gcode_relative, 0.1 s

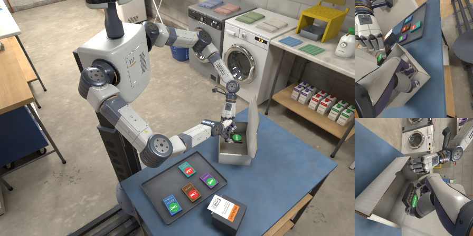R 566 80 929, 63 13 -77, -21 98 0, 36, tips 15 11 124, 15 78 125, 7 45 63, -10 43 56, -22 42 51. L 502 231 863, 7 0 -100, 1 100 0, 6, tips 15 -35 125, 21 -58 126, 4 -54 126, -13 -54 120, -28 -53 109. Base. Camera 651 -788 1860, -30 67 -68, 93 36 -5

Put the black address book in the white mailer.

T1 G91 G1 X3.8 Y12.8 Z-8.1 A0.1 B-0.1 C0.3 S20.5
T2 G91 G1 X-0.1 Y-0.3 Z2.4 A0.0 B0.0 C0.0 S11.6
T2 M100 (thumb) 0.0 2.7 0.2
T2 M100 (index) -0.2 -2.4 0.2
T2 M100 (middle) -0.1 -2.2 0.2
T2 M100 (ring) 0.0 -2.0 0.0
T2 M100 (little) 0.0 -3.0 0.0
